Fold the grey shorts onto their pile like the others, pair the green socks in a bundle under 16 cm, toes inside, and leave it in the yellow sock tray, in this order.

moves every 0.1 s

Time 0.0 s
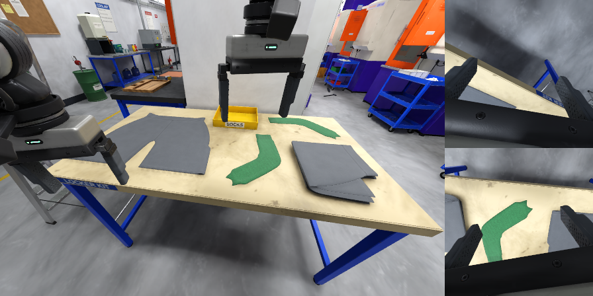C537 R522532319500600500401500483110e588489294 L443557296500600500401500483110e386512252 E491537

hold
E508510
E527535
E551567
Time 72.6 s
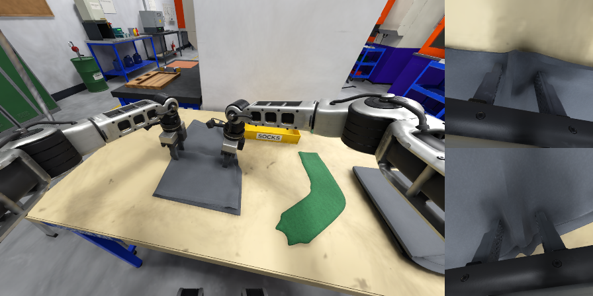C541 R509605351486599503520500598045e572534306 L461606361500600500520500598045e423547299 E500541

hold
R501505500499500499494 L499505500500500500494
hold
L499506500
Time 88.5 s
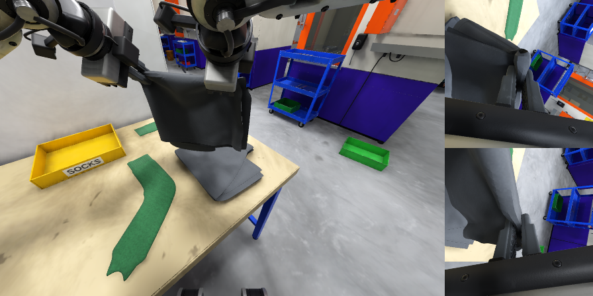C541 R508528339503564576513424564009e577485289 L459527348515564575513423563009e393525279 E500541

hold
hold
hold
hold
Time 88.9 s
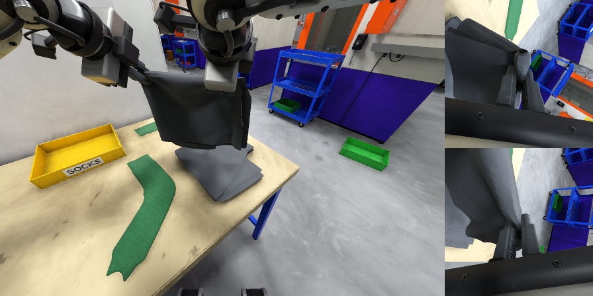C541 R508528339503564576513424564009e577485289 L459528348515564575513423563009e393525279 E500541

hold
hold
hold
hold
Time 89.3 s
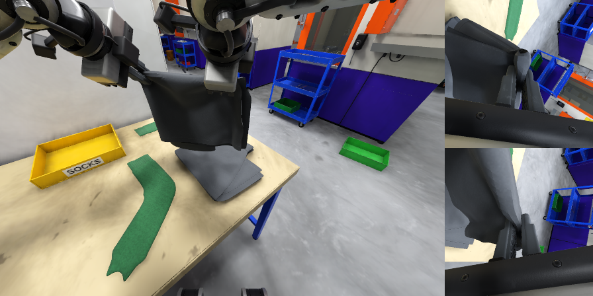C541 R508528339503564576513424564009e577485289 L459528348515564575513423563009e393525279 E500541

hold
hold
hold
hold
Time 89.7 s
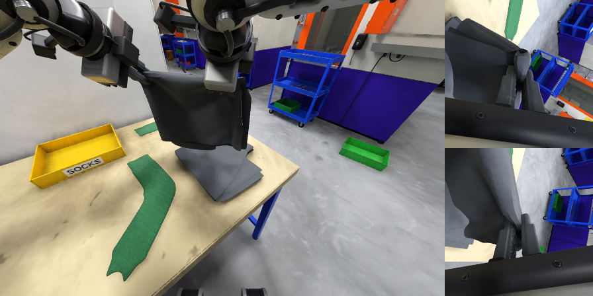C541 R508528339503564576513424564009e577485289 L459528348515564575513423563009e393525279 E500541

hold
hold
hold
hold
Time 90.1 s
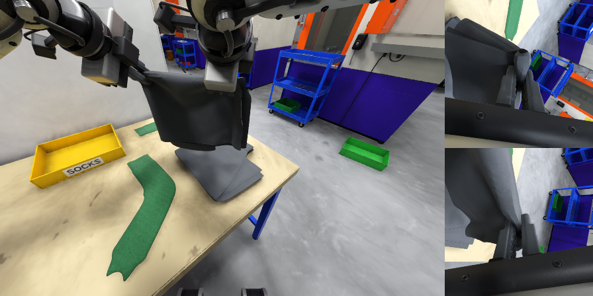C541 R508528339503564576513424564009e577485289 L459528348515564575513423563009e393525279 E500541

hold
hold
hold
hold
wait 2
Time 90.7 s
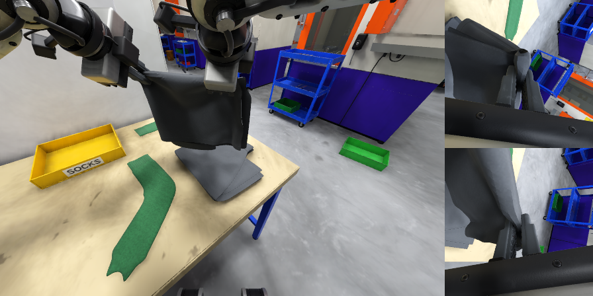C541 R508528339503564576513424564009e577485289 L459528348515564575513423563009e393525279 E500541

hold
hold
hold
hold
hold
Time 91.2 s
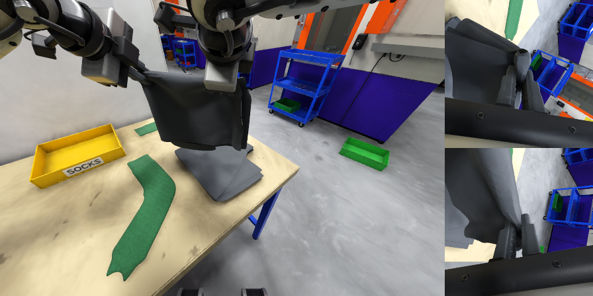C541 R508528339503564576513424564009e577485289 L459528348515564575513423563009e393525279 E500541

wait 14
R502499500501501500500 L503499502501501500500
R505499501501502500500 L506499505501502500500
R508498502502504499500 L509499509502504499500
R510498503503505499500 L512498512503505498500
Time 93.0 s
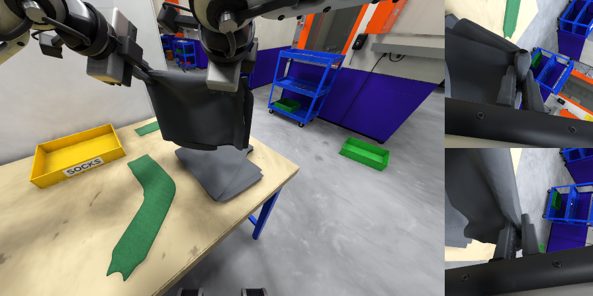C541 R509527339506563577514423562009e577485289 L462527350518563576515422561009e394525280 E500541

R511498503504506499500 L515497514503506498500
R514498504504506498500 L518497516504506499500
R515497505504506498500 L519497517504506499500
R515497505504507499500 L518498517504507498500
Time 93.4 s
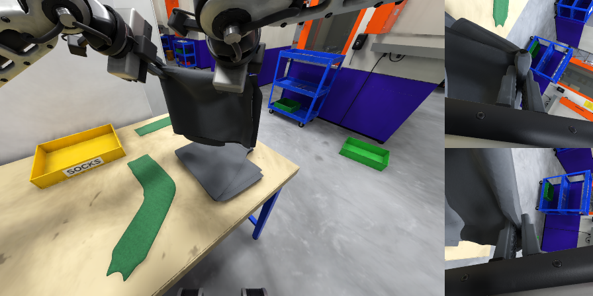C541 R515526341514558580517419556009e578484288 L469526357526559577518419556009e398526284 E500541

R514498504504507499500 L517498516504507498500
R513498505504507498500 L517498516505507498500
R514498506504507498500 L518498516505507498500
R514499506504507499500 L518499516504507498500
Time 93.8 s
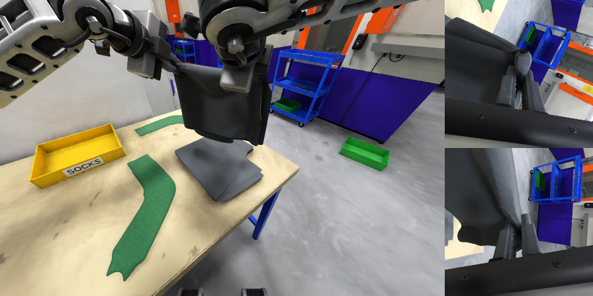C541 R520526343523554581521416550009e578484288 L476526363534554577521416550009e402529288 E500541

R514499506504507499500 L518498516504506498500
R514499506504507498500 L518498516504506498500
R514498506504507498500 L518499516504507498500
R513498506504506498500 L518499515504507498500
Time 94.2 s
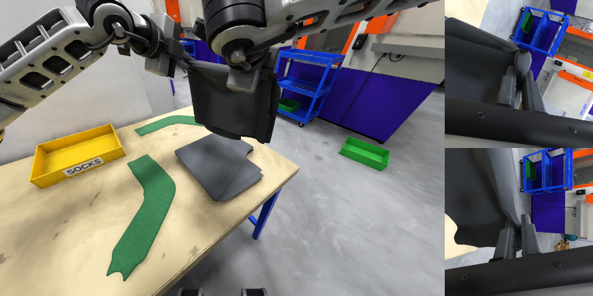C541 R527525346533548581524412542008e578484288 L485525371544548575524412542009e407530292 E500541

R513499507504505498500 L518499515504505498500
R513500507503505498500 L518499515503504498500e513500509
R513501508502505498500 L518500516503504498500e513499508
R513501508503505498500 L517499516503505498500
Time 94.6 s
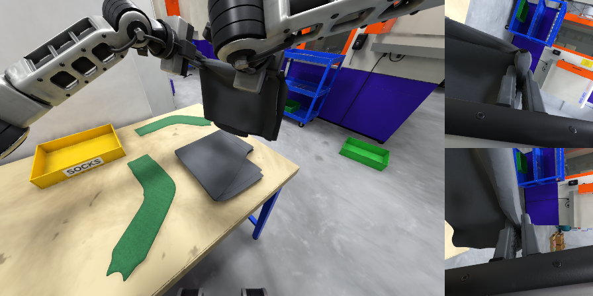C541 R533525350541543580524410536008e578484288 L492525378551544574524410536009e413531296 E500541

R513501508503505497500 L517500515503505497500
R513501508503504497500 L517501515503504497500
R513501508503504498500 L518502515503504498500
R513502508503505498500 L518502515503504498500
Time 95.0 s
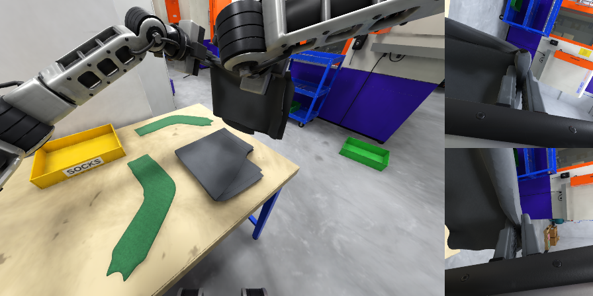C541 R538526353548538579523408531008e579486289 L500526385558539572524408531009e420532300 E500541

R513503508503505497500 L517503515503504497500
R513503509503504497500 L517503515503504497500
R514503509503504498500 L517503515503504498500
R514503509503504498500e498501501 L518503515503504498500
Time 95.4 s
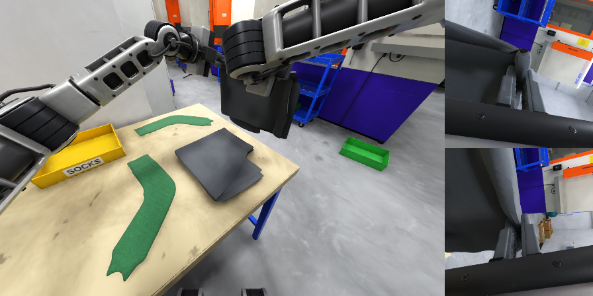C541 R544527357554533577522406525008e579487290 L508527392564534569522406526009e429534303 E500541

R513504510502505498500 L517504515503504497500
R512503510503505498500 L517504515503504497500
R512505510503504497500 L518504515503504498500
R513505510503504497500 L518504514503504498500
